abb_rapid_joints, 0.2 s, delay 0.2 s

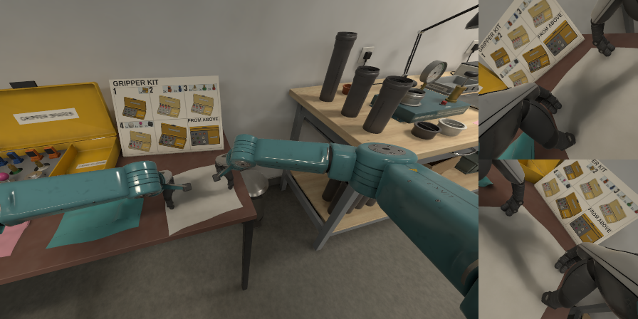R joints 82 26 -86 86 45 -60 54, 608 -84 16, -1 0 -100, 97 25 -1, 52, tips 15 14 125, 21 81 125, 4 82 126. L joints 93 27 -105 96 43 -66 87, 580 103 15, 0 0 -100, -100 -4 0, 54, tips 15 -12 125, 21 -82 125, 4 -81 125. Torso joints 256. Base. Head -14 41. Camera 170 -21 498, 73 -19 -66, -25 -97 0
T_ROB_R: MoveAbsJ [81.5,26.5,-86.3,86.0,44.9,-60.1,54.3], vmax, fine, tool0;
T_ROB_R: g_MoveTo 52.3;
T_ROB_R: Set_thumb [14.9,13.9,124.6];
T_ROB_R: Set_index [20.8,80.8,125.4];
T_ROB_R: Set_middle [4.0,81.5,125.9];
T_ROB_L: MoveAbsJ [93.4,27.2,-104.8,95.6,43.5,-66.2,86.8], vmax, fine, tool0;
T_ROB_L: g_MoveTo 54.3;
T_ROB_L: Set_thumb [15.3,-12.1,124.6];
T_ROB_L: Set_index [20.9,-82.2,125.4];
T_ROB_L: Set_middle [4.1,-80.7,125.3];
Set_torso [255.5];
Set_base [0.0,0.0,0.0];
Set_head [-14.4,41.3];

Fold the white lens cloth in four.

T_ROB_R: MoveAbsJ [81.2,26.2,-86.4,85.4,44.9,-59.8,54.1], vmax, fine, tool0;
T_ROB_R: g_MoveTo 46.3;
T_ROB_R: Set_thumb [14.9,18.9,124.6];
T_ROB_R: Set_index [20.8,77.4,125.5];
T_ROB_R: Set_middle [4.4,78.9,125.5];
T_ROB_L: MoveAbsJ [93.1,27.1,-104.9,95.0,43.5,-65.7,86.5], vmax, fine, tool0;
T_ROB_L: g_MoveTo 44.1;
T_ROB_L: Set_thumb [15.1,-20.5,123.5];
T_ROB_L: Set_index [20.9,-75.3,124.4];
T_ROB_L: Set_middle [4.1,-77.6,124.5];
Set_head [-14.5,41.3];
